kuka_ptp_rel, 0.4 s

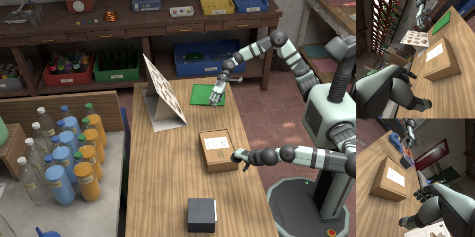R joints 152 24 -8 96 -38 -28 -55, 554 -214 993, 21 17 -96, 52 82 26, 59, tips 13 3 105, 17 76 106, 3 76 106, -11 76 102. L joints 146 54 38 104 23 -24 -79, 539 209 989, 21 -14 -97, -59 77 -24, 40, tips 12 -3 104, 13 -75 105, 5 -37 62, -8 -34 56. Torso joints 617. Base. Camera 831 1120 2069, -4 -75 -65, -99 9 -5

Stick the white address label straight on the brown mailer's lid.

END
